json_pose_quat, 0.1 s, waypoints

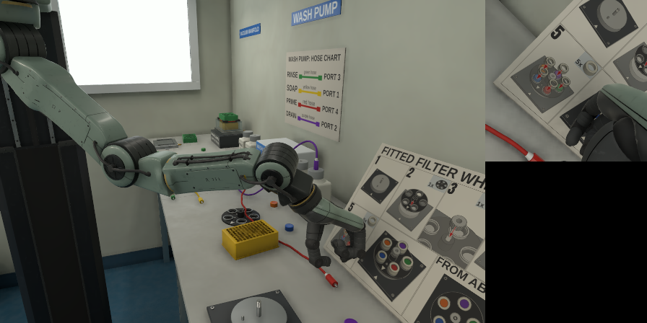R 642 541 51, 16 0 -99, 20 98 4, 11, tips 22 35 129, 23 78 130, 8 52 89, -14 48 80. Base. Camera 1075 91 458, -84 45 -29, 48 88 -1
{"arm": {"position": [0.642, 0.541, 0.051], "rotation": [0.079, 0.102, 0.992, 0.010], "gripper": 0.011, "thumb": [0.022, 0.035, 0.129], "index": [0.023, 0.078, 0.130], "middle": [0.008, 0.052, 0.089], "ring": [-0.014, 0.048, 0.080]}, "base": [0.000, 0.000, 0.000]}

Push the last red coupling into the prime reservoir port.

{"arm": {"position": [0.628, 0.542, -0.001], "rotation": [0.081, 0.101, 0.991, 0.012], "thumb": [0.022, 0.034, 0.129], "middle": [0.008, 0.053, 0.089], "ring": [-0.014, 0.048, 0.079]}, "base": [0.000, 0.000, -0.001]}
